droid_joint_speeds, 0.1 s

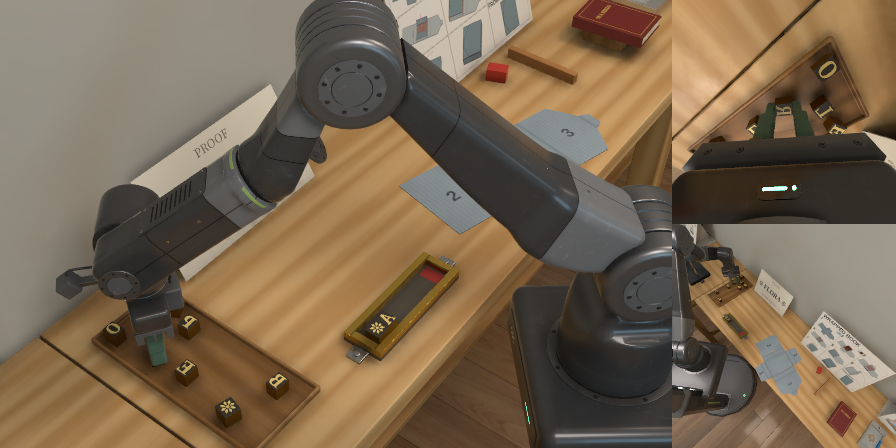R joints -2 57 70 0 52 -16, 653 -46 850, 0 0 -100, 31 -95 0, 23. Torso joints 479. Camera 412 769 1830, 0 -73 -68, -100 1 -1

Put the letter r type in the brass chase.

[0.00, -0.10, 0.00, 0.00, 0.10, 0.00, 0.88, 0.001]
